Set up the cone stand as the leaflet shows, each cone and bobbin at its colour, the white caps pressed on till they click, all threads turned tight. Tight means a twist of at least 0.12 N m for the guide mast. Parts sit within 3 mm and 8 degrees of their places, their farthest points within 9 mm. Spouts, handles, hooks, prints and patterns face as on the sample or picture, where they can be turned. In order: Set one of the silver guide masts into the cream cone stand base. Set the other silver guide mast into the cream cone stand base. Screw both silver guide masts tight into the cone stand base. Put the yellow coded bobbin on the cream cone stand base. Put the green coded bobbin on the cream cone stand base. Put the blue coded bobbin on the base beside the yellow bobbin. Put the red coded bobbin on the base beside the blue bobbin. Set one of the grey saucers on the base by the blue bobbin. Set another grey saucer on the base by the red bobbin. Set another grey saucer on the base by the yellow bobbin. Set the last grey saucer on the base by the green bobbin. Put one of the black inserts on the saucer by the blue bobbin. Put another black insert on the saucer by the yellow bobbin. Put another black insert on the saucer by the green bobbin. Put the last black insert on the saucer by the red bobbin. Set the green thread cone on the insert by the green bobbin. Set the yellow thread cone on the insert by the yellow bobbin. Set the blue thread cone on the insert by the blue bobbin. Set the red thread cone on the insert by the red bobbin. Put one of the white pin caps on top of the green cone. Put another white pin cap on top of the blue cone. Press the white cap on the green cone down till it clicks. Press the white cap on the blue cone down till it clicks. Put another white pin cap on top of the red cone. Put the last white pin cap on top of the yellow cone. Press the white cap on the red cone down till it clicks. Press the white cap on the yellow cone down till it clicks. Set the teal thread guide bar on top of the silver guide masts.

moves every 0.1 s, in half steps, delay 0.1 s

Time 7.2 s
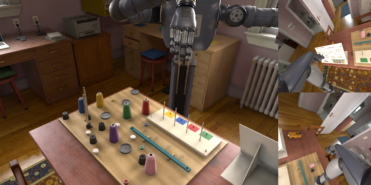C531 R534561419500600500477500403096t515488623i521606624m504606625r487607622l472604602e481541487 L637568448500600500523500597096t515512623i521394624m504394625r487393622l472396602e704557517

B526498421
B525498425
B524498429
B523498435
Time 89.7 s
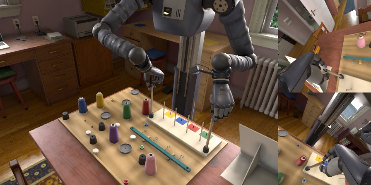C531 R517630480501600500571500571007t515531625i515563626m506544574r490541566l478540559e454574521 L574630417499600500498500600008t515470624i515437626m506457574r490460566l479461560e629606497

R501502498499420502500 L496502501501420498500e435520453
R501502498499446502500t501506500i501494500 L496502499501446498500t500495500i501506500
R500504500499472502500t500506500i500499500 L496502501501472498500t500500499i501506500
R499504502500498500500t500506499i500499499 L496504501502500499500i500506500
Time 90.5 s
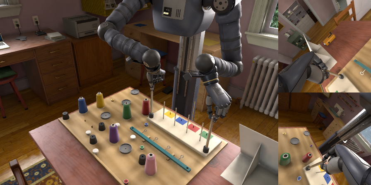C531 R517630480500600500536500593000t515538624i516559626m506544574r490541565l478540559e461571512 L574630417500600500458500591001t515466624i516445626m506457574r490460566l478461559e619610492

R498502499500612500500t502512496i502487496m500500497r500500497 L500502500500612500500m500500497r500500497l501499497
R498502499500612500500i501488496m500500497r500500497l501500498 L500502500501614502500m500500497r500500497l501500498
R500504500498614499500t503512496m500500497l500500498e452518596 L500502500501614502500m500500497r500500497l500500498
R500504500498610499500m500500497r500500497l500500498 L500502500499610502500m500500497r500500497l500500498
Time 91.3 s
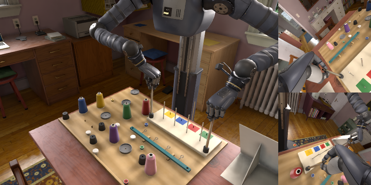C531 R516630480500600500594500465000t514537625i516557626m506544566r490541558l479540554e444580547 L573630418501600500590499543000t515465624i516444626m507456567r490460559l479460553e663563464

R500502500500578500500r499501499 L501502496499578502500r499499499e475446430
R500502500500576500500 L501502496501574502500
R502502499500572500500m500501499r500501499l500501499 L501502496501572502500m500499498r499499499l500499499
R502502499499570502500 L501502496500572500500
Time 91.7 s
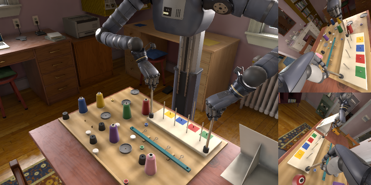C531 R516630480501600500559500419000t514536625i516557626m507544564r490542557l478541552e450590560 L573630418500600500599500487000t515465624i516444625m507456564r490459557l478459552e659550448

R502502499499576502500 L501502496500576500500
R504502499500582500500 L501502496500582500500r500499499
R504502499500588500500 L499502496500588500500
R503504497502598501500 L499502496500600500500
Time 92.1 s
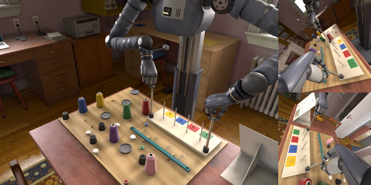C531 R516630480501600500508500400000t514536625i516557626m507545563r490542556l478542551e464602565 L574630418500600500577500436000t515465624i516444626m507455562r490458556l478458551e651560443

R503502497502602501500 L499502496501604498500
R503502497501588502500e603534470 L499500496501588498500
R503502497501564502500t504510497i501493498 L497500495501564498500t499492498i501509497
R503502497501534502500t501503499i500498499 L497500495501536498500t500498499i501503499
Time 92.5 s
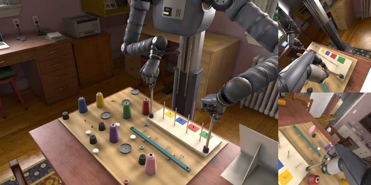C531 R516630480501600499442500418000t514536625i516557626m507545563r490542556l478542551e487611563 L574630418500600500519500402000t515465624i516444626m507455562r490457556l478458551e637571437

R503502497500514500500t500499500i500501500 L497500497498514499500t500501500i500499500
Rt501498500i500502500 L499502498498504499500t500503500i500499500
R502502499502500501500t501497500i500503500 L499502498t499504500i499498499
Rt501496500i499504500m500500501 Lt500504500i500497499
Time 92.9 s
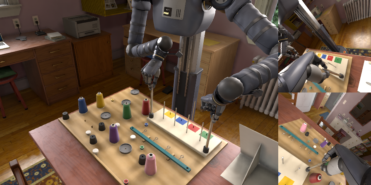C531 R516630480501600499429500429003t512533625i516558626m507545563r490542556l478542551e492613561 L574630418500600500502500400003t516466624i516441626m507455562r490457556l478458551e634572435

Rt501497500i499504500m500501503r500498503l500500503 Lt500502500i500498499
R500504500m500499507r500498506l501498505 Li500498500
R500504500500496500500t501498500i499503500m500499504l500499503 Lt500504500i499495500m500500502r500501502l500501501
R500502500500476500500t501491500i500510500m500499506l501498505 L500504500501496496500t500510500i499489500m500500504r500501504l500502504
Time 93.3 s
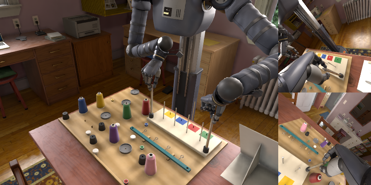C531 R517630480500600500430500429009t514530625i515563626m507545566r490541559l478541554e493613561 L573630418500600500502500400008t515469624i516438625m507455562r490457556l478458551e634572435

R500502500500452500500m500499504r500500502 L498506499503492490500m500501508r500502507l501503504
R498502499500424500500i500507500m500499504r500500502e409474519 L494510498504488480500m500501505r500501506l501501505e479500487
R498502501500402500500m499500502r500500502l500500502 L490512497504484474500m500500506r500500504e471496479
R498502501501390498500r500500502 L490512497504482472500m500500505r500500502l500500503e469496478
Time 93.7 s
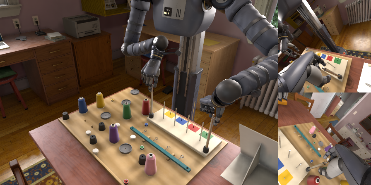C531 R517630480500600500457500410021t515522625i515572626m507543573r490540563l479539558e482610564 L574631418507600502507501400022t515478624i515428625m507456569r490460562l478461555e631573434

R500502500501388498500m500500501r500500502 L492514498505480470500r500500502e466498481
R500500500501388498500 L495516496505480470500r500500502l500500502e466496481
R500500500501392498500 L495516496504480472500r500500502e464498481
R500500500499412498500 L493518496506478473500l501500501e464504487
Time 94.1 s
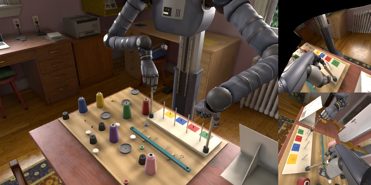C531 R517630480499600500536501407022t515521625i515573626m506543574r490540566l479539560e456596562 L572634417528596508522502402023t515479624i515427625m507456574r490459565l478461558e624572430

R499502498501436496500 L493522496506476473500e466506490
R501506498504462495500 L495532496507474477500e469504491
R501508498508478494500 L497540497507474483500
R499512498513480491500 L499550498506474487500
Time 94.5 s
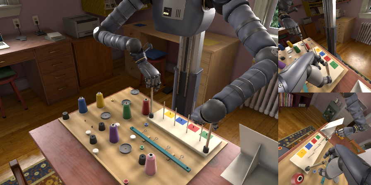C531 R516631480501600501576500435022t515521625i515573626m506543574r490540566l479539560e447586555 L572638417544588519539500408023t515479624i515427625m507456574r490460566l479461559e616574427

R498514493517476491500 L501560498503478489500
R498516493520474489500 L501574498502486492500
R498518491522472488500 L502586501
R498520491522472488500 L503592503500498500500
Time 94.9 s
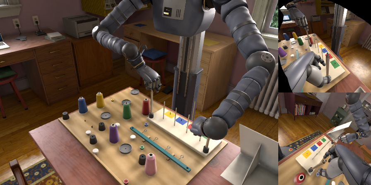C531 R516633479506599513586502450022t515521625i515573626m507543574r490540566l479539560e447584548 L572650417547583530553500415023t515479624i515427625m507456574r490460566l479461559e609579429

R500522494520470489500 L503590503
R499528496517468491500 L504570501
R499538496514468494500 L502544501t499496500i500504500
R501548496509470497500 L502524499t499495500
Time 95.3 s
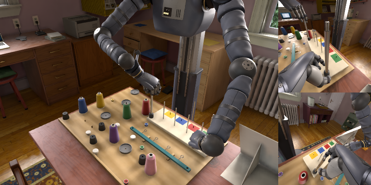C531 R516638478509595530595500470022t515521625i515573626m507543574r490540566l479539560e451584537 L573668417547583531554501416023t515479624i515427625m507456574r490460566l479461559e596586432

R502556499509472498500 L501514498t500495500i500505500
R504570501506482500500 Lt500496500i500505500
R501584502502492501500 L500504500t500496500
R500596506 Lt500496500i500505500
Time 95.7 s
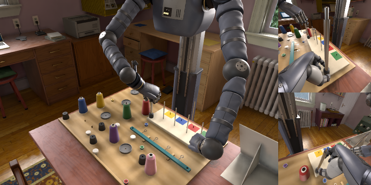C531 R517649478504592538599500489022t515521625i515573626m507543574r490540566l479539560e460587529 L573671417547583530554500416015t515474624i515432625m507456574r490460566l479461559e592587433

R500594506 Lt500496500i500499500
R501572504e529514492 Lt500499500i500501500
R499546502t500506500i500495500e517506493 Lt501492498i502509498m499500499r500500499l500500499
R499526502t500507500i500494500 Lt502485495i503516495m500500497r500500497l500500497
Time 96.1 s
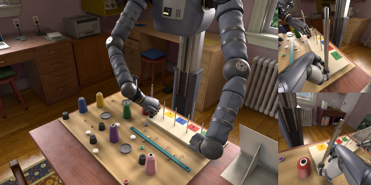C531 R517667479504592538600500490022t515521625i515573626m507543574r490540566l479539560e468592527 L573671417547583530554500416012t515471625i515433626m507456574r490460566l479461559e592587433

R500514500t500507500i500494500 Lt502481493i503520493
R500506500t500506500i500494500 Lt502482494m500500497r500500497l501500497
Rt500501500i500494500 Lt502481494m500500497r500500497
Rt500500499i500493499 Li503519494m500500497l501499498
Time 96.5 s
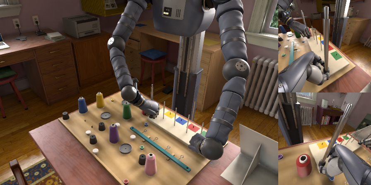C531 R516671479504593538599500490012t515528625i515566626m507543574r490540566l479539560e470593527 L573671417547583530554500416009t515470624i515436625m507456571r490460563l479461556e592587433

R500504500500498500500t501508498i501494498 Lm500500497r500500497l500499498
Rt501517496i502488496m500500497r500500498l500500498
R498502499500500500500t502523493i503482493r500500497 Lm500500497r500499497l500500498
R500502500t502523493i503480493m500500497l501500497
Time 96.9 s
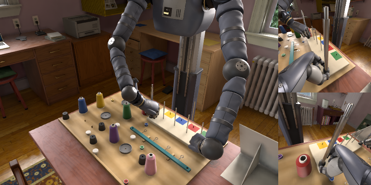C531 R517671479503593538600500491010t515528625i515564625m507543573r490540565l479539559e470593527 L573671417547583530554500416009t515470624i515436625m507456567r490460560l479460554e592587433

Rm500500497r500500497 Lm500500497r500499498l500499498
Rm500500497r500500497l501501497
Rm500500497 Lm500499498r500499498
R499502502500504500500m500500497r500500497l500500498 L500502500500504500500
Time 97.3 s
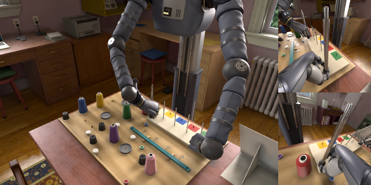C531 R516671479503593538600500490009t515530625i515563625m507544569r491540561l479540556e470593527 L573671417547583530554500416009t515470624i515436625m507456564r490459557l478459552e592587433

R499502502500508500500m500500497l500500498 L500502500500510500500
R499502502500518500500t502519494i503483494m500500497r499501497l500500498 L498502501500518500500
R499502502500528500500t502513497i502489497m500500497l500501498 L498502501500528500500
R498502501500536500500t502512497i502490497l500501498 L499502504500536500500
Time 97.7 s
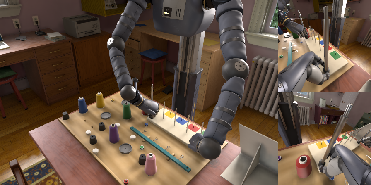C531 R516671479506593537599500484009t514530625i515563625m507544566r490540558l479540553e469593529 L573671417549583527548500412009t515469624i515435625m507455563r490458556l478459551e591587433

R498502501500538500500t503514496i502488496m500501498r500501499 L499502504500538500500
R499502502500538500500t503516495i502486495l500501499 L499502504500538500500
R499502502500538500500t503518495i502484495r500502499 L499502504500538500500
R499502502498538499500t503520493i503482494e478502546 L499502504500538500500
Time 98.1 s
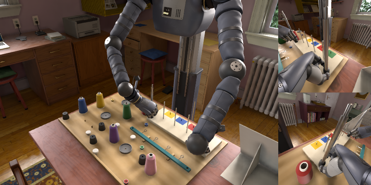C531 R516671479515593535591501458010t514529625i515564625m507545563r490541557l478541551e464595538 L573671418555583513522500403009t515469624i515435625m507455563r490458556l478459551e588587433

R499502502498538499500t503522492i503480493 L501502502500536500500
R501502502501530498500t502511497i502490497 L501502502500528500500t501491497i501510497
R502502501501516498500t500499500i500501500r500499500 L502502501500516500500t500501500i500501500
R502502501500506500500t501498500i500502500 L500502500500506500500t500501500i500499500e504494493
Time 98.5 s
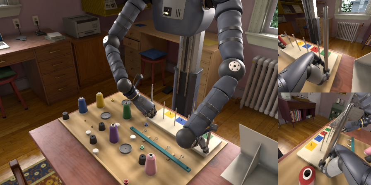C531 R516671480524593529577500436009t514530624i515564625m507545563r490543556l478542551e461596547 L573671418556583498497500400010t515469624i515435625m507455563r490458556l478459551e588587434

Rt501498500i500503500 Lt500502500i500497500
Rt501497500i500503500 Lt500503500i500497500
Rt501492500i500507500m500499503r500499502l500499501 Lt500508500i500493500m500501503r500501502l500501502
Rt501493500m500499506r500499504l500500503 Li500495500m500501507r500503503l500501504
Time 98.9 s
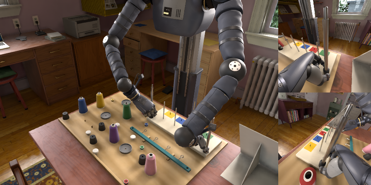C531 R516671480525593529575500434015t514526625i515567625m507545563r490542556l478542551e460596548 L573671418556583497494500400014t514472624i515432626m507455563r490458556l478459551e588587433

Rt501496500l500499504 Lm500502507r500501506l500501503
R501502498500498500500t501502500i500499500m499500506r500499506l501497504 L501502498500498500500t501500500i500502500m500500506l501501505
R501502498500484500500t500503500m499500506l501498505 L501502498500484500500m499500504r500501503
R501502498500468500500r500500504 L501502496500470500500m499500503r500500502l501501504
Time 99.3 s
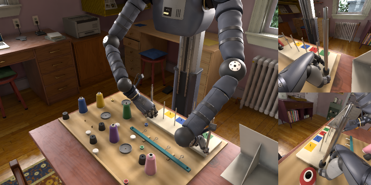C531 R516671480525593529575500434022t515520625i515572625m507544569r490540561l478540555e461597548 L573671418556583497495500400022t515479624i515427626m507457571r490460562l478460556e588587433

R503502497498462499500r500500502 L499504496500462500500r500500502l500500502
R503502497500462500500r500500502l500500501 L500504494500462500500r500500502
R502502499500464500500m500500501l500500501 L501504496500464500500m500499501r500500502
R502500499500466500500t500504500i500496500 L501502496500466500500t500497501i500505500
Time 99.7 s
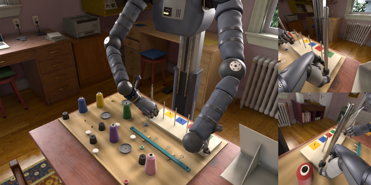C531 R516671479517593534589500455019t515523625i515571625m506543573r490540565l479539559e464596539 L573671417555583511520500402020t515478624i515429626m506457573r490460564l479461559e588587433

R502502501500476500500t500505500 L501502498500478500500t500496501i500506500
Rt500505500i500495500 L501502498500490500500t500495500i500506500
R499504502500496500500t500505500i500495500 L500504500500494500500t500494500i501507500
R500502500500496500500t500500499i500495500 Lt500494500i500502500
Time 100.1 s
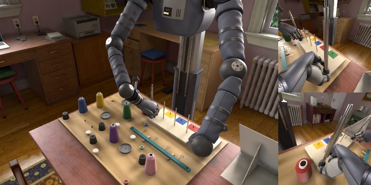C531 R516671479511593536596500471014t515526625i515567625m506543574r490540566l478539559e466594534 L573671417552583520536500407015t515474625i515433626m506456574r490460566l479461559e589587433

R500502500500494500500t500499500i500495500 L501502498500496500500t500495500i500501499
Rt500505499i500496499 L501502498500496500500t500496498i501508498
Rt501513497i501489496m500500498r500500498l501500498 Lt501489496i502516495m500500497r500499498l500500498
Rt502520494i503482493m500500497r500500497 Lt502482494i504523493r500500497
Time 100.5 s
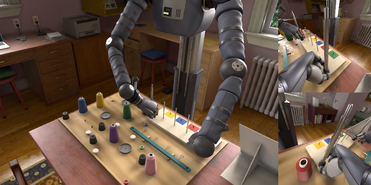C531 R516671479510593536597499475012t515527624i515564626m506543574r490540566l478539559e467594533 L573671417552583522539500408011t515470625i515434626m506456574r490460566l479461559e589587433

R500502500t502521493i503481493m500500497r500500497l501500497 L501502498t502481494i503523492m500500497l501500497
Rt502520494m500500497r500500497 Lm500500497r500500497
Rm500500497r500500497l501500497 Li503522492m500500497r500500497l501499498
Rm500500497r500500497 Lm500500497l500500498
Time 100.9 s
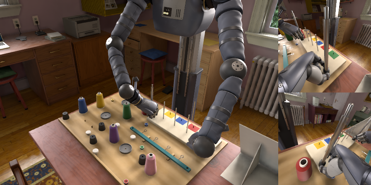C531 R516671479510593536597499475009t515529624i515563625m506543571r490540563l479539556e467594532 L573671418552583522539500408009t515470624i515436626m506456570r491460562l479461556e589587433

R500502500500504500500m500500497r500500497l500500498 L501502498498504499500m500500497r500500497l500500498
R500502500500512500500m500500497r500500497l500500498 L501502498498512499500
R500502500500524500500 L500502500500524500500m500500497r499499497l500499498
R498502499500532500500m500500497r500501498l500501498e477502535 L499502502500532500500
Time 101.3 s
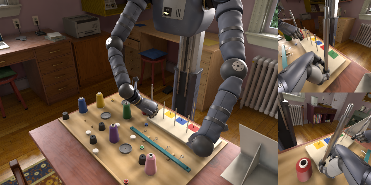C531 R516671479511593536596500471009t515529624i515563625m506544567r491540559l479539554e466595534 L573671418552583520536500407009t515470624i516436626m506456567r491460559l479460554e589587433

R498502501500536500500 L499502502500536500500t503481494m500500497l500499498
R498502501500536500500 L499502502500538500500
R499502502500536500500m500501498r499501499l500501499 L499502502500538500500m500499498r500499499l500499499
R499502502500534500500t502515496i502486496m500501499 L502502501500534500500t502486496i502517495
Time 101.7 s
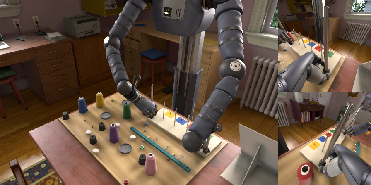C531 R516671480520593532585500448009t515529624i515563625m506544564r491541557l479540552e462596542 L573671418556583506511500401009t515470624i516436626m506456564r490459557l478459552e588587433

R500502500500522500500t501505499i501495499r500501500 L500502500500522500500t501495499i501506499m500500501
R501502498500510500500t501499500i500501500m500499501r501499501l500499501 L501502498500510500500t500501500i500499500r500501501l500501501
Rt501498500i500502500 L501502498500504500500t500502500i501498500
Rt501498500i500503500 Lt500503500i500498500
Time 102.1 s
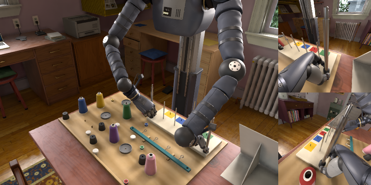C531 R516671480525593528575500434011t514528624i515564625m506544563r491541557l478541551e461597548 L573671418556583497494500400011t515471624i515434626m506455564r490459557l478459552e589587433

Rt501497500i500504500 Lt500504500i500497500
Rt501494500i500507500m500500505r499499502l501499502 Lt500507500i500493499m500501504r500500502l501501502
Rm500500506r499501505l501499505 Lm500501507r500499505l501501504
Rm500500506r499501505 Li500497499m500501507r500500505l501501503
